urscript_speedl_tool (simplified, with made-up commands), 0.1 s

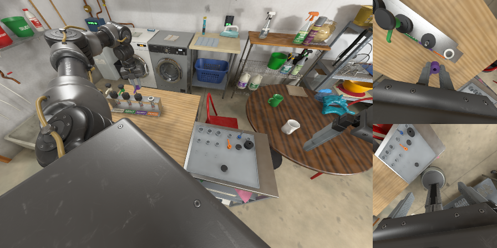R 303 232 81, 0 100 0, 75 0 -67, 110. L -310 485 667, 1 100 0, 98 -1 21, 22. Base. Head 42 53. Camera 1591, 0 80 60, 100 0 0

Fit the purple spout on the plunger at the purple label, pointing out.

right: speedl(in_tool([0.000, 0.000, 0.000, 0.00, 0.00, 0.00]), a=5)
right: rq_move(0)
left: speedl(in_tool([0.073, -0.067, 0.016, 0.03, 0.00, -0.33]), a=5)
left: rq_move(218)
set_base([0.000, 0.000, 0.00])
set_head([0.00, 0.00])
